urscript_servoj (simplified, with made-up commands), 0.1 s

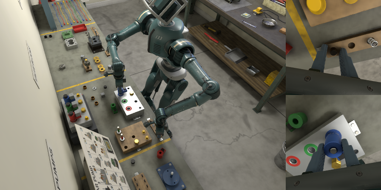R joints 78 -3 -84 77 -103 93 -81, 428 97 108, 0 0 -100, -35 -94 0, 35. L joints 104 90 -128 104 84 -67 -15, 333 488 27, -2 -1 -100, -49 -87 1, 26. Torso joints 441. Base. Camera 729 1041 1160, -30 -59 -75, -90 44 1
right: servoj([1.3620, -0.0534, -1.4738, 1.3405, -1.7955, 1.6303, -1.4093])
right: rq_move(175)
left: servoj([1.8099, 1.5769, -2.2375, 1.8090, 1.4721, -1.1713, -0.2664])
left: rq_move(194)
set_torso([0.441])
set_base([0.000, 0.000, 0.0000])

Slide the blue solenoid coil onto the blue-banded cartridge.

right: servoj([1.3529, -0.0533, -1.4818, 1.3362, -1.8020, 1.6195, -1.4123])
right: rq_move(254)
